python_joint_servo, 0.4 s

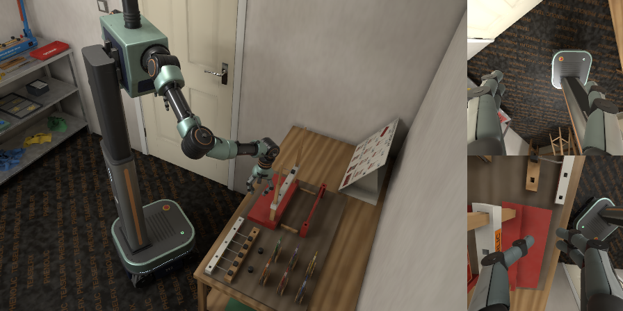R joints -16 62 85 62 -78 -137, 323 -577 168, -11 -2 -99, -68 73 6, 34, tips 0 -26 146, 12 25 147, -12 25 147. L joints -32 4 135 1 -103 89, 242 255 185, 0 4 -100, -5 -100 -4, 126, tips 0 75 145, 12 -74 147, -12 -74 147. Torso joints 916. Base. Camera -400 -1399 1329, 43 61 -66, 84 -54 5
right.servo_j([-0.286, 1.086, 1.491, 1.074, -1.360, -2.388])
right.gripper.move(0.034)
right.move_thumb(0.000, -0.026, 0.146)
right.move_index(0.012, 0.025, 0.147)
right.move_middle(-0.012, 0.025, 0.147)
left.servo_j([-0.551, 0.067, 2.351, 0.014, -1.799, 1.561])
left.gripper.move(0.126)
left.move_thumb(0.000, 0.075, 0.145)
left.move_index(0.012, -0.074, 0.147)
left.move_middle(-0.012, -0.074, 0.147)
torso.move(0.916)
base.move(0.000, 0.000, 0.000)

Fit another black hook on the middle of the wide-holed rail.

right.servo_j([-0.523, 1.194, 1.366, 1.237, -1.147, -2.418])
right.move_thumb(0.000, -0.025, 0.146)
right.move_index(0.012, 0.024, 0.147)
right.move_middle(-0.012, 0.024, 0.147)
left.servo_j([-0.552, 0.065, 2.351, 0.012, -1.799, 1.560])
